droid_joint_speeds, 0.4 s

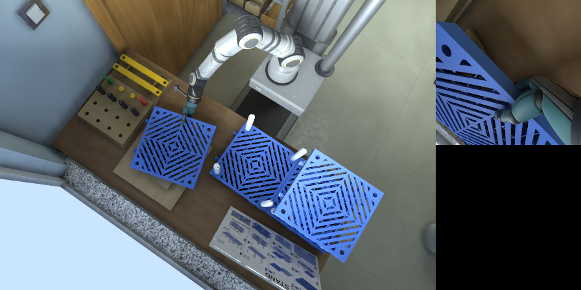R joints 46 39 4 109 88 36 46, 518 -234 58, 97 23 -9, -8 -2 -100, 22, tips 15 23 106, 20 58 105, 4 58 104. Torso joints 503. Base. Camera 732 107 1264, -18 -13 -98, -56 83 -1

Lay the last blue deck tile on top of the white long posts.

[0.19, 0.06, 0.09, 0.08, 0.33, 0.28, -0.44, 0.91, 0.000, 0.000, 0.000, 0.000, 0.000, 0.000, 0.000, 0.000, 0.000, 0.000, 0.000, 0.000, 0.000]
